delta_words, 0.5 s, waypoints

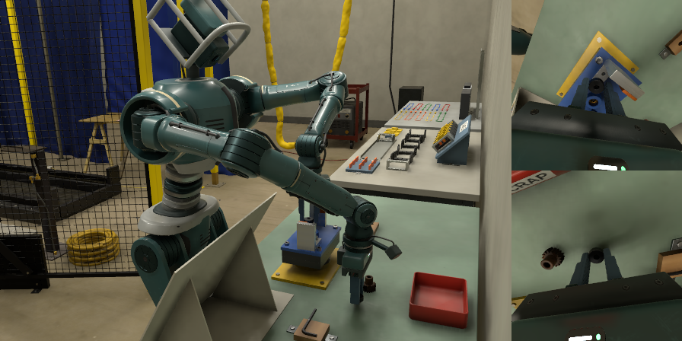R 220 587 974, 0 100 -1, -42 -1 -91, 26. L 135 491 1226, 0 100 1, 100 0 -1, 28. Base. Camera 1434, -1 27 96, 100 3 0

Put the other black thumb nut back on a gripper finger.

R left 1 up 117 near 2 ccw 1 close 25 L up 3 away 1 ccw 25 open 3
